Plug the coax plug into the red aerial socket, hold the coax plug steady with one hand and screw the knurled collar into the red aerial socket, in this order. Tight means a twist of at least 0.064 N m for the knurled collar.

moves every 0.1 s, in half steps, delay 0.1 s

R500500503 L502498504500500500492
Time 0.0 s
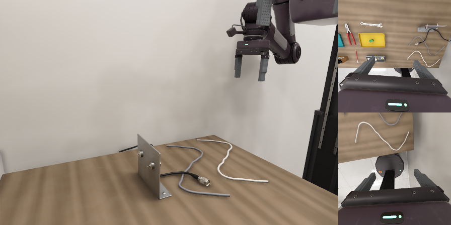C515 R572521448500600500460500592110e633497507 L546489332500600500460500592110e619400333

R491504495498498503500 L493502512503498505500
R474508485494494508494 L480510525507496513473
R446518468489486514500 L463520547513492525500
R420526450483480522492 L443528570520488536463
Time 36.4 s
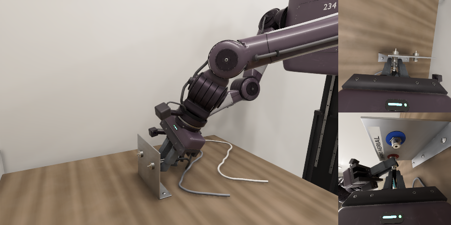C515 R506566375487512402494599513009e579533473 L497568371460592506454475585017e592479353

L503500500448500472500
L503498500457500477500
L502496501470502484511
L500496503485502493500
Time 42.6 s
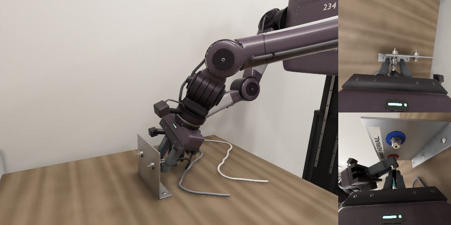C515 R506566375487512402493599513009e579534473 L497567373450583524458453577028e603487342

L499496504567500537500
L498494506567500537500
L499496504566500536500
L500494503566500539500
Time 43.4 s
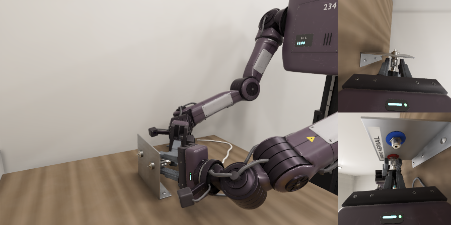C515 R506566375487512402493599513009e579534473 L496565373427509567496400508028e614514349

hold
L503498502500498500492
L503500502500498500492
hold
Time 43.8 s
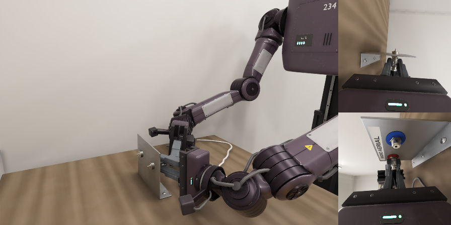C515 R506566375487512402494599513009e579534473 L497566373426507567497400507017e614515349

hold
L503498502500500500493
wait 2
L502498504488500493500
L500500503475500486500
L500500503462500478500
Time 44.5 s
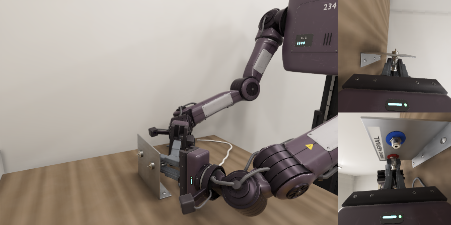C515 R506566375487512402493599513009e579534473 L497566373426514566493401513017e615512346

L502502501451500472500e497438455
L502502501445500470500
L502502501445502470500
L502502501447502471500
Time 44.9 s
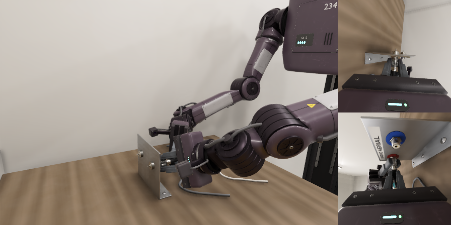C515 R506566375487512402494599513009e578533473 L497567373434552553473417549017e613498338

L503500502447500471500
L504500501445500470500e438440530
L503500500445502470500
L503500500445502470500
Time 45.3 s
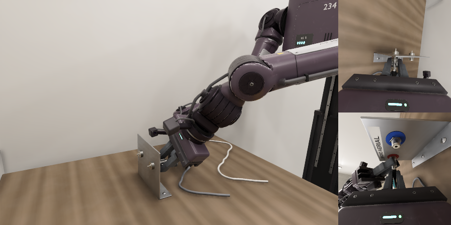C515 R506566375487512402494599513009e579534473 L497568372450583524458452577017e601485343

L503498500447500471500
L503498500447500471500
L503498500447502471500
L503498500457502477500
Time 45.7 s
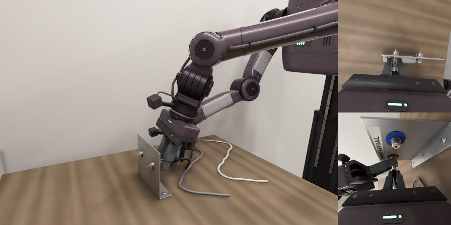C515 R506566375487512402494599513009e579534473 L498568371471595486452498588017e585480368

L502496501470500484511
L502494501485500493500
L500494503
hold
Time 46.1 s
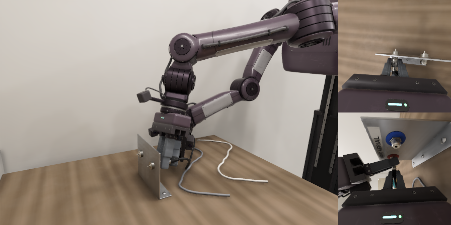C515 R506566375487512402494599513009e579534473 L498568370481593467453521586017e582482386

hold
hold
L509502505
L510504503511500506500
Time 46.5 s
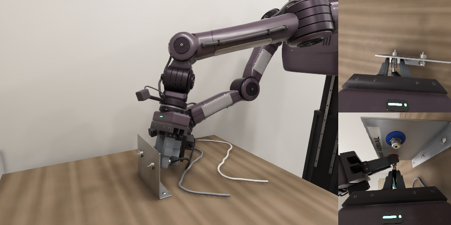C515 R506566375487512402494599513009e579534473 L497567371480593468453520586028e582482386

L508500503521500512500
L504498501534500519500
L502498504550500527500
L502498504559500531500
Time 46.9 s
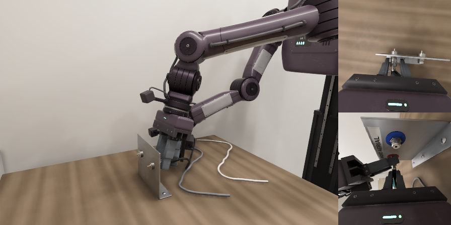C515 R506566375487512402494599513009e579534473 L497568372471595486452498588028e589481359

L501496506564500535500e582538392
L499496507567500537500
L499496507567500537500
L499496507567500537500
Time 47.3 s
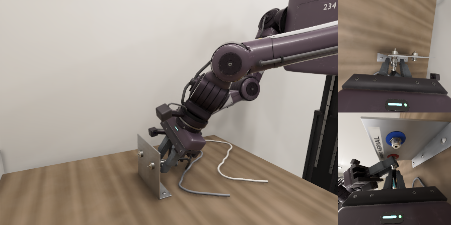C515 R506566375487512402493599513009e579533473 L497567372448580529459447574028e607491339

L498494506566500539500
L499496504566500539500
L500496503566500539500
L503496502561500535500
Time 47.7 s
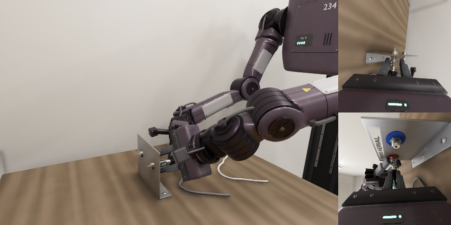C515 R506566375487512402493599513009e579533473 L496566373431541560479410537028e616507341

L503498502549500528500
L503498505534500519492
L503498505515500510500
L503498502
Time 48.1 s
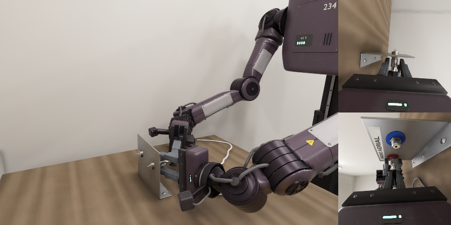C515 R506566375487512402493599513009e579533473 L497565373427507568496400507028e613514350

L503498502500498500492
L503500502
L503498502500500500492
hold
